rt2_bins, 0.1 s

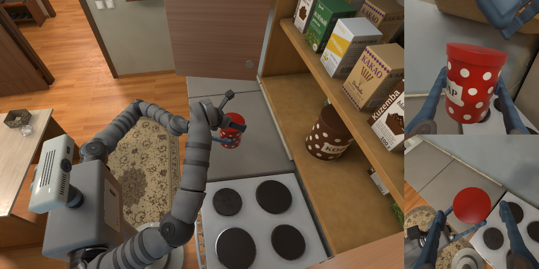R 634 150 1359, 50 41 -76, 63 -78 0, 124. L 660 173 1251, 91 -41 0, -41 -91 0, 101. Camera 412 -389 2040, 12 59 -80, 97 -25 -4

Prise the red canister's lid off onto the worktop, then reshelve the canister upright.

0 133 131 123 128 128 128 0 128 128 128 128 128 128 67
